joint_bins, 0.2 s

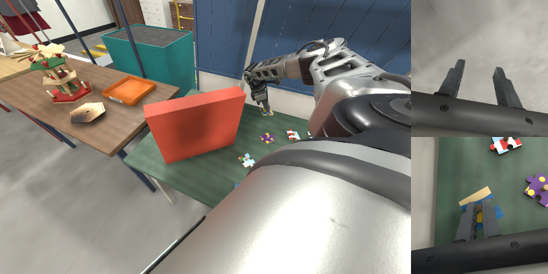R joints 81 66 -117 53 -98 83 135, 324 -653 93, -46 -34 -82, -59 81 -1, 10. L joints 112 72 -95 97 -81 106 -87, 410 400 345, 0 0 -100, -93 38 0, 44. Torso joints 479. Base. Head -40 51. Camera 98 -49 546, 48 -40 -78, -64 -77 0

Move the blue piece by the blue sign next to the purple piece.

112 127 132 112 148 129 146 0 128 128 128 128 128 128 128 102 128 128 128 128 128 128
